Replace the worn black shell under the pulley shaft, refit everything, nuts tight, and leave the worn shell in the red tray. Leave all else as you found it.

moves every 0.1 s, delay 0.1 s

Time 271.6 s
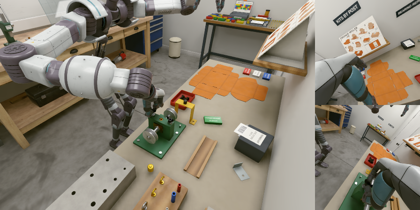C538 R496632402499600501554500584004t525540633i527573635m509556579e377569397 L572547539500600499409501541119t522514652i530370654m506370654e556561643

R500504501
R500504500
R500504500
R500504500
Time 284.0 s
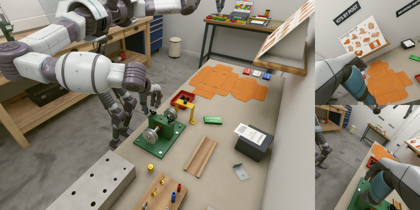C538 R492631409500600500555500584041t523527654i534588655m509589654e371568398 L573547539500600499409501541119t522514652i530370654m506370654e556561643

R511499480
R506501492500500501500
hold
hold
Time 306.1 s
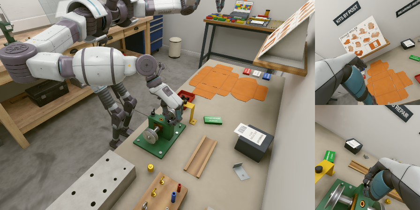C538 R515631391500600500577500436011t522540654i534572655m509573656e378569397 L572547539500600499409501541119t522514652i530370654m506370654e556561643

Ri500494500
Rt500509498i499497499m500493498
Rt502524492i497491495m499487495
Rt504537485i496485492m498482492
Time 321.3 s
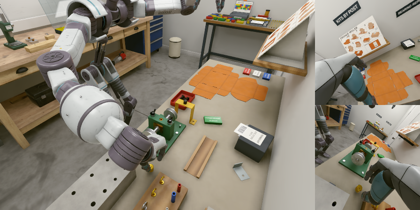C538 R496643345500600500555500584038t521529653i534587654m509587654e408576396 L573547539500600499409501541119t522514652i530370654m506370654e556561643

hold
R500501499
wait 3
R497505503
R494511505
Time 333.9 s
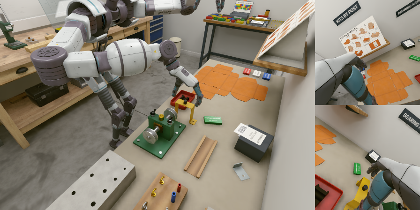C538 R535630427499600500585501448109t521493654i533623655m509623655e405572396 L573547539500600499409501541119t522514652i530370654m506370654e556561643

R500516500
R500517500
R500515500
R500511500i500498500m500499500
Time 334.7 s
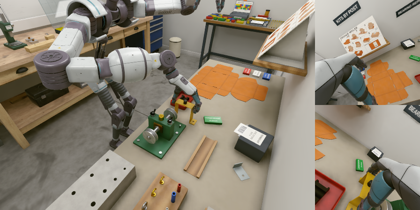C538 R535640427500600500585501447102t521496654i533618655m509620655e405575396 L572547539500600499409501541119t522514652i530370654m506370654e556561643

Rt500503500i500495500m500496500
Ri500495500m500496500
Rt500503500i500501500m500495500
Rm500495500
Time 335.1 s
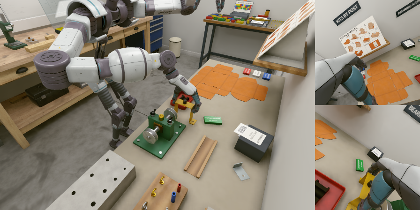C538 R535640427500600500585501447095t521499654i533614655m509616655e405575396 L572547539500600499409501541119t522514652i530370654m506370654e556561643

Rt500498500m500495500
Rt500501500i500498500m500499500
Rt500510501i500493501m500496500
Rt501520501i500490501m500493499
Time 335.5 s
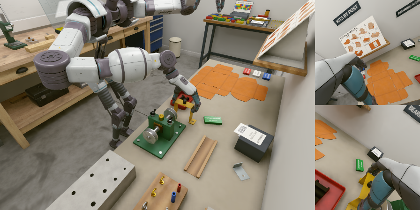C538 R535640427500600500585501447094t521499654i533615655m509612655e405575396 L572547539500600499409501541119t522514652i530370654m506370654e556561643

Rt501521501i500490501m500491499
Rm500490499
Ri499490500
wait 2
R500493501
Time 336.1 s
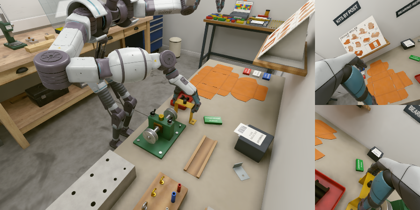C538 R535640427500600500585501447089t522502654i533611655m509611655e405575396 L572547539500600499409501541119t522514652i530370654m506370654e556561643

R500486500
R497477498
R494470496500501500500e492487498
R488461492e487483498
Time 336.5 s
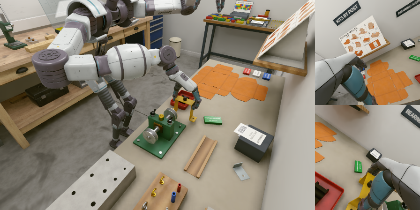C538 R534633426500600500585500447089t522502654i533611655m509611655e405574396 L573547539500600499409501541119t522514652i530370654m506370654e556561643

R484454489e481483498
R481455488e479485499
R480460486501501500500e478486500
R477474483
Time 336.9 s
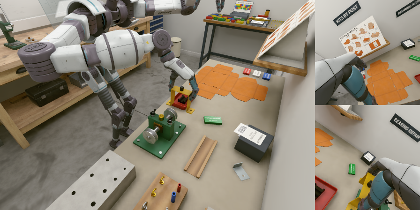C538 R529617423500600500585500447089t522502654i533611655m509611655e397567395 L572547539500600499409501541119t522514652i530370654m506370654e556561643

R475488482
R477504484
R483516488500501501500
R490529493
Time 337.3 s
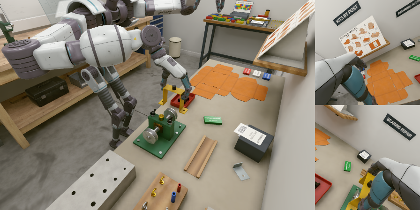C538 R518612415500600501584501446089t522502654i533611655m509611655e385565396 L572547539500600499409501541119t522514652i530370654m506370654e556561643

R497535497
R500535499
R501529500
R500521500
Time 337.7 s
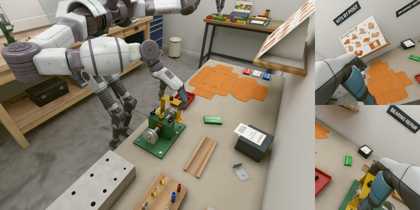C538 R517626414499600501584501445089t522502654i533611655m509611655e383568396 L573547539500600499409501541119t522514652i530370654m506370654e556561643

R499514500
R499506500
hold
hold
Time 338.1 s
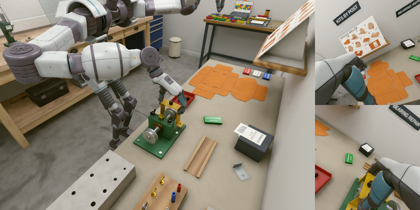C538 R516631413499600501584501445089t522502654i533611655m509611655e383569396 L572547539500600499409501541119t522514652i530370654m506370654e556561643

hold
R501501501500499500500
R501502501
R500503501
R500503501
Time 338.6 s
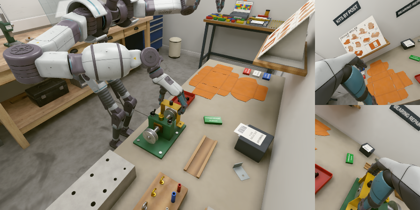C538 R517632414499600501584501446089t522502654i533611655m509611655e383569396 L572547539500600499409501541119t522514652i530370654m506370654e556561643

R500504500
R500504500
Re500498500
Rt500519500i500491500
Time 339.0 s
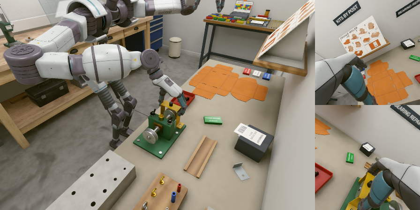C538 R517634414499600501584501446089t522502654i533611655m509611655e383570396 L572547539500600499409501541119t522514652i530370654m506370654e556561643

hold
hold
R500504500
R500508500
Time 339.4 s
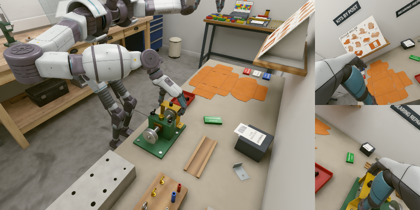C538 R517634414499600501584501446089t521502654i534611655m509611655e383569396 L572547539500600499409501541119t522514652i530370654m506370654e556561643

R500509500
R500507500t500514501i499493501m500493500
Rt500505500i500498500m500498500
Rt500499500i500501500m500501500
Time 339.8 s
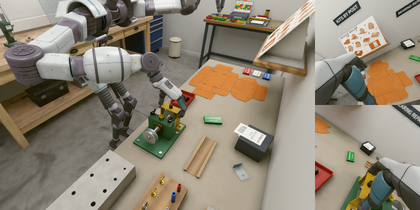C538 R517637414499600501584501446089t521502654i534611655m509611655e383570396 L572547539500600499409501541119t522514652i530370654m506370654e556561643

hold
Ri500501500m500501500
Rt500499500i500501500m500501500
Rt500498500i500503500m500503500
Rt500493500i500508500m500509500
Rt500492500i500509500m500510500
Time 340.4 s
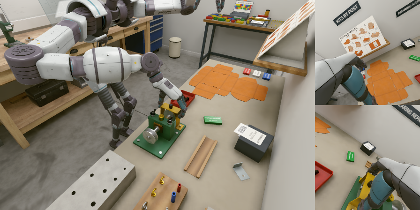C538 R517637414499600501584501446094t521499653i534614655m509614655e383570396 L572547539500600499409501541119t522514652i530370654m506370654e556561643

Rm500507500
Rt500499500
hold
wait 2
R500492500
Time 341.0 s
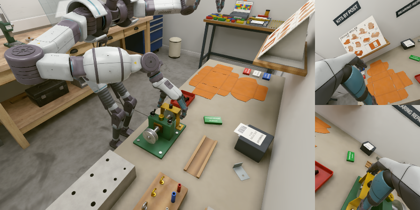C538 R517637414499600501584501446110t521493654i534623655m509623655e383570396 L572547539500600499409501541119t522514652i530370654m506370654e556561643

R500482500
R500471500
R499463501
R496459503e494488499
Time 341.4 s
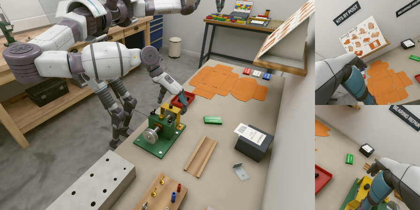C538 R517631414499600501584501446110t521493654i534623655m509623655e383569396 L572547539500600499409501541119t522514652i530370654m506370654e556561643

R491458506e492487500
R483459512
R476461516
R474469517
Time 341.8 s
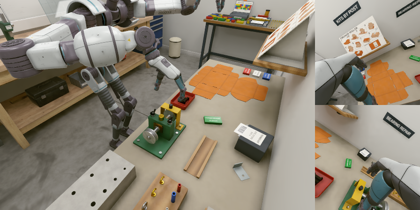C538 R511611417500600501584501446110t521493654i534623655m509623655e379564396 L573547539500600499409501541119t522514652i530370654m506370654e556561643

R478474515
R484481511
R490488507
R495494503
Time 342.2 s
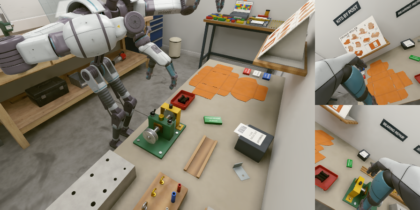C538 R503601423500600501584500446110t521492654i534623655m509623655e372562398 L572547539500600499409501541119t522514652i530370654m506370654e556561643

R499498501
hold
hold
hold
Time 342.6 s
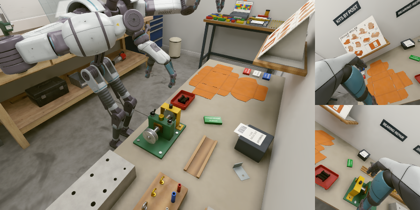C538 R502600424499600501584501446110t521492654i534623655m509623655e372561398 L572547539500600499409501541119t522514652i530370654m506370654e556561643

hold
hold
hold
hold
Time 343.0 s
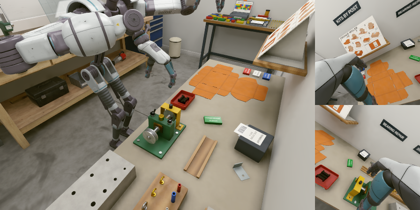C538 R502600424499600501584501446110t521492654i534623655m509623655e372561398 L572547539500600499409501541119t522514652i530370654m506370654e556561643

hold
hold
hold
hold
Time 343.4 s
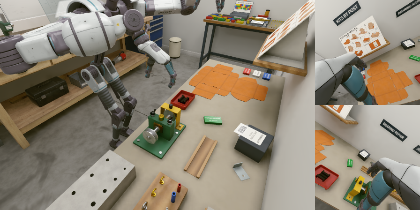C538 R502600424499600501584501446110t521492654i534623655m509623655e372561398 L572547539500600499409501541119t522514652i530370654m506370654e556561643

done
